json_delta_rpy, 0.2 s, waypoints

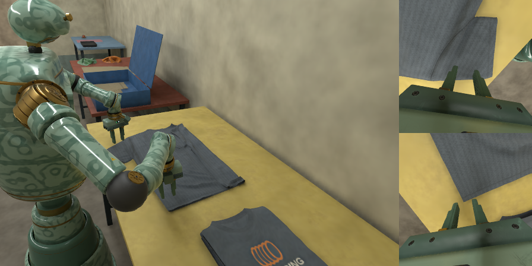R 383 -253 78, 8 1 -100, 99 -9 8, 31. L 313 252 66, 3 1 -100, -95 -30 -3, 36. Base. Camera 107 -994 726, 42 79 -45, 89 -45 4

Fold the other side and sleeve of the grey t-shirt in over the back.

{"right": {"position": {"x": -0.7, "y": 0.4, "z": -12.4}, "rotation": {"roll": -0.2, "pitch": -0.4, "yaw": 2.0}}, "left": {"position": {"x": -30.2, "y": -0.9, "z": -7.4}, "rotation": {"roll": 0.3, "pitch": -0.6, "yaw": -6.5}}}
